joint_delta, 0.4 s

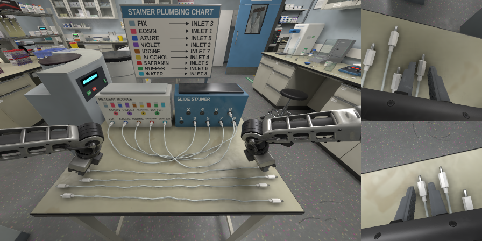R joints 99 46 -126 106 -108 86 -27, 413 -327 22, 1 -50 -87, -100 -2 0, 23. L joints 86 59 -110 109 -118 93 -35, 398 373 22, 0 50 -87, 100 0 0, 23. Torso joints 425. Base. Head 0 37. Camera 127 0 462, 80 0 -60, 0 -100 0

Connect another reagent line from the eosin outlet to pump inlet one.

R479504514495486503499500 L493498497495494492502500 T501 B500500500 E500500
